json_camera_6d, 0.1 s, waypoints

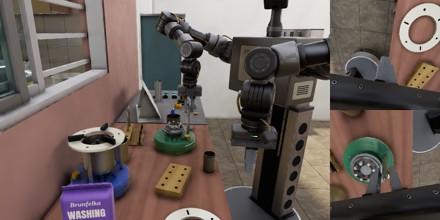R 118 -1 1161, 0 95 31, 100 0 -1, 19. L 235 161 662, 0 95 32, -98 -6 19, 0. Base. Camera 542, 0 -95 -31
{"right": {"position": [0.118, -0.001, 1.161], "rotation": [0.008, -0.312, 0.950, 1.000, 0.000, -0.008], "gripper": 0.019}, "left": {"position": [0.235, 0.161, 0.662], "rotation": [-0.194, 0.313, -0.930, -0.981, -0.057, 0.186], "gripper": 0.000}, "base": [0.000, 0.000, 0.000]}

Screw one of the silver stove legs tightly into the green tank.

{"right": {"position": [0.118, -0.002, 1.161], "rotation": [-0.821, -0.176, 0.544, 0.571, -0.260, 0.778], "gripper": 0.019}, "left": {"position": [0.235, 0.162, 0.662], "rotation": [-0.207, 0.315, -0.926, -0.978, -0.066, 0.196], "gripper": 0.000}, "base": [0.000, 0.000, 0.001]}
